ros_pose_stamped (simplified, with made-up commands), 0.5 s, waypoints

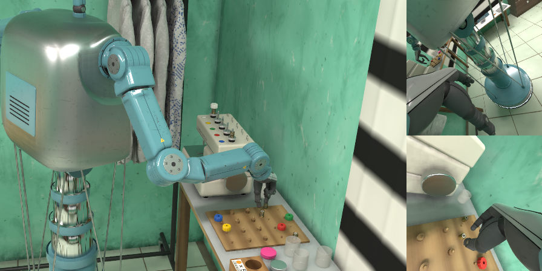R 415 -468 828, 0 0 -100, 99 14 0, 12, tips 15 28 124, 15 67 126, 7 43 74. L 127 261 829, 0 9 -100, 8 99 9, 96, tips 15 12 123, 21 -106 124, 4 -106 125. Base. Camera -889 -1500 1752, 64 65 -40, 73 -68 6
right_pose: {position: {x: 0.4155, y: -0.4677, z: 0.8279}, orientation: {x: -0.657, y: -0.754, z: 0.000, w: 0.001}}
right_gripper: {position: 0.0125}
right_thumb: {thumb_x: 0.0151, thumb_y: 0.0275, thumb_z: 0.1242}
right_index: {index_x: 0.0152, index_y: 0.0665, index_z: 0.1257}
right_middle: {middle_x: 0.0066, middle_y: 0.0435, middle_z: 0.0739}
left_pose: {position: {x: 0.1275, y: 0.2614, z: 0.8286}, orientation: {x: -0.040, y: -0.998, z: -0.045, w: 0.004}}
left_gripper: {position: 0.0960}
left_thumb: {thumb_x: 0.0152, thumb_y: 0.0120, thumb_z: 0.1231}
left_index: {index_x: 0.0212, index_y: -0.1057, index_z: 0.1242}
left_middle: {middle_x: 0.0041, middle_y: -0.1062, middle_z: 0.1253}
base: {forward: 0.0000, left: 0.0000, turn_left: 0.000}

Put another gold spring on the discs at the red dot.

right_pose: {position: {x: 0.4164, y: -0.4763, z: 0.8092}, orientation: {x: -0.657, y: -0.754, z: 0.000, w: -0.001}}
right_gripper: {position: 0.0128}
right_thumb: {thumb_x: 0.0153, thumb_y: 0.0270, thumb_z: 0.1242}
right_index: {index_x: 0.0151, index_y: 0.0663, index_z: 0.1256}
right_middle: {middle_x: 0.0057, middle_y: 0.0435, middle_z: 0.0734}
left_pose: {position: {x: 0.1275, y: 0.2616, z: 0.8282}, orientation: {x: -0.040, y: -0.998, z: -0.045, w: 0.004}}
base: {forward: -0.0002, left: -0.0002, turn_left: 0.000}
